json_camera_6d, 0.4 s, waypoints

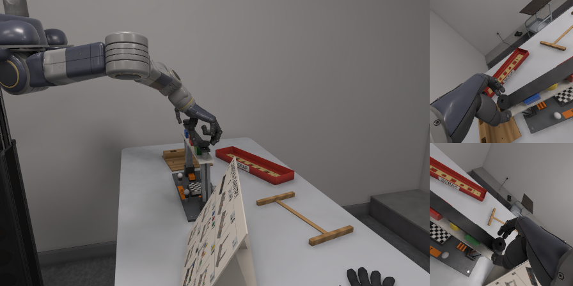R -37 -4 1124, 2 96 28, 95 -10 28, 44, tips 15 17 124, 24 77 125, 6 77 125, -10 41 64, -22 40 58. L -122 -100 1449, 2 96 29, -96 10 -27, 44, tips 16 -17 124, 24 -77 125, 6 -76 125, -10 -40 64, -22 -40 58. Base. Camera 1340, -2 -96 -29
{"right": {"position": [-0.037, -0.004, 1.124], "rotation": [-0.299, -0.258, 0.919, 0.954, -0.102, 0.282], "gripper": 0.044, "thumb": [0.015, 0.017, 0.124], "index": [0.024, 0.077, 0.125], "middle": [0.006, 0.077, 0.125], "ring": [-0.010, 0.041, 0.064], "little": [-0.022, 0.040, 0.058]}, "left": {"position": [-0.122, -0.100, 1.449], "rotation": [0.282, 0.270, -0.921, -0.959, 0.096, -0.265], "gripper": 0.044, "thumb": [0.016, -0.017, 0.124], "index": [0.024, -0.077, 0.125], "middle": [0.006, -0.076, 0.125], "ring": [-0.010, -0.040, 0.064], "little": [-0.022, -0.040, 0.058]}, "base": [0.000, 0.000, 0.000]}

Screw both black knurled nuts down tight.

{"right": {"position": [-0.036, -0.004, 1.124], "rotation": [-0.780, -0.159, 0.606, 0.625, -0.235, 0.744], "gripper": 0.045, "thumb": [0.015, 0.018, 0.124], "index": [0.024, 0.077, 0.126], "middle": [0.006, 0.077, 0.125], "ring": [-0.010, 0.040, 0.066], "little": [-0.021, 0.039, 0.059]}, "left": {"position": [-0.120, -0.100, 1.449], "rotation": [0.771, 0.168, -0.614, -0.636, 0.237, -0.734], "gripper": 0.044, "thumb": [0.015, -0.017, 0.124], "index": [0.024, -0.077, 0.125], "middle": [0.007, -0.076, 0.125], "ring": [-0.010, -0.040, 0.066], "little": [-0.021, -0.039, 0.059]}, "base": [0.000, 0.000, 0.000]}
